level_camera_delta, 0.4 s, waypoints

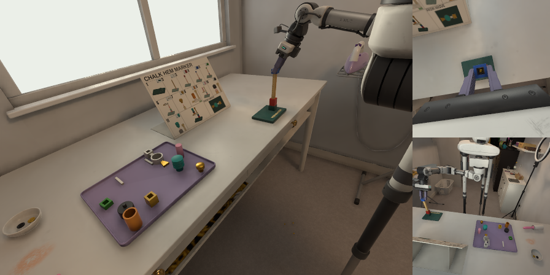R 291 222 890, -33 90 28, 64 0 76, 26. Base. Camera 436, -6 52 85, 99 11 0

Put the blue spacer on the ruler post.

R500556500500500500495 B500500500
